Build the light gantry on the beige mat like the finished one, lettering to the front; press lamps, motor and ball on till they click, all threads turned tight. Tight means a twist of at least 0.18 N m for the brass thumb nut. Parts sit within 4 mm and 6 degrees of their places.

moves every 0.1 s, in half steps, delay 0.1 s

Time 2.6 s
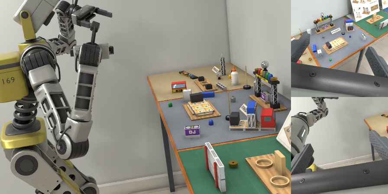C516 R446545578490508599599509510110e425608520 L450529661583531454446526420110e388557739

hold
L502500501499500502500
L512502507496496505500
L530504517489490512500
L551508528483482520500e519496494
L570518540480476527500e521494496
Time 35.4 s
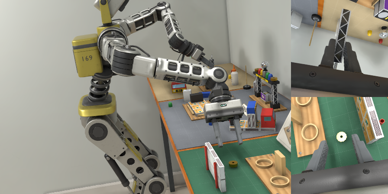C516 R545618503502578437400500497047e475553543 L566603696575565513482500598017e518534752

L496504502502516487500
hold
hold
L500500500500500500500
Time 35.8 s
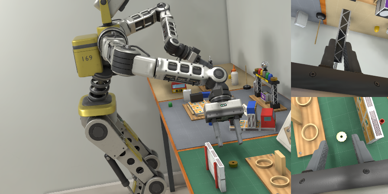C516 R545618503502578437400500497047e475553543 L566603696581559506492500600017e517535755

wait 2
L496502499
L488506499
L478512499
L474518498
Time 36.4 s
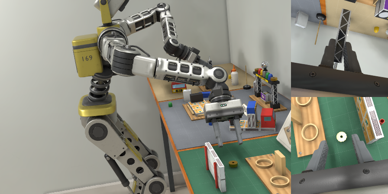C516 R545618503502577437400500497047e475553542 L565604696581559506492500600017e517536755

L481518498
L493516500
hold
hold
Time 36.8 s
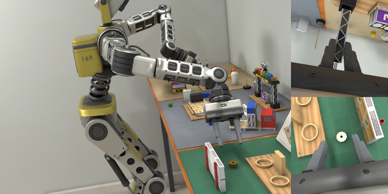C516 R545618503502577437400500497047e475553542 L561608696581559506492500600017e518538754

hold
L500504500
L500508500
L500518500
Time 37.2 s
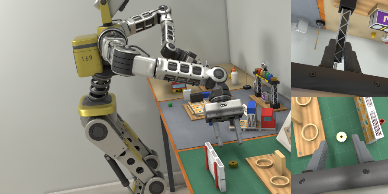C516 R545618503502577437400500497047e475553542 L561609696581559506492500600017e518539754

L500526500
L500526500
L500520500
L498512499
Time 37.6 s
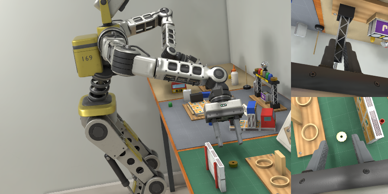C516 R545618503502577437400500497047e475553542 L561613696581559506492500600017e519542753

hold
hold
L499504502500500500512
hold
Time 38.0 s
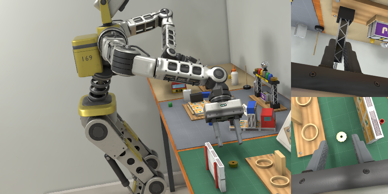C516 R545618503502577437400500497047e475553543 L561614696581558507492500600017e519543753

L500500500
hold
hold
L493490500
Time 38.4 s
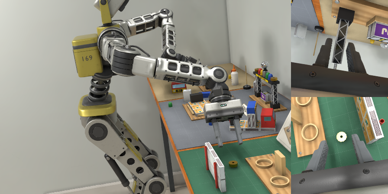C516 R545618503502577437400500497047e475553542 L561614696581558506492500600029e519543753

L486476499
L474460498
L468450496
L477440498
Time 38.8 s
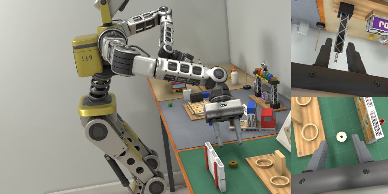C516 R545618503502577437400500497047e475553542 L557610696581558506492500600029e519540754

L490434500
L497434500
L500438500
L500450500
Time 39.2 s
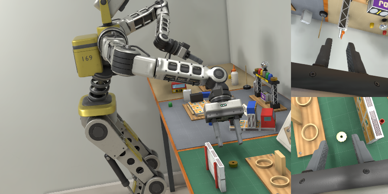C516 R545618503502577437400500497047e475553542 L554594695581558506492500600029e516531756

L500464500
L500480500
hold
hold
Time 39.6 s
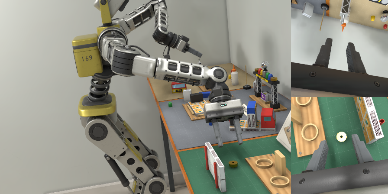C516 R545618503502577437400500497047e475553543 L554587695581558506492500600029e513526758

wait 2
L503500502497496500500
L505500506494492501500e498494499
L507498510490486500500e498494499
L511498516486482499500e498498503
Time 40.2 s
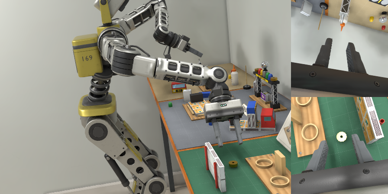C516 R545618503502577437400500497047e475553542 L555587696581559508488503599029e513526758

L513498522481476498500e497502508
L515498526477470498500e496502509
L516498529472464497500e496502505
L518496533471458496500e496500505
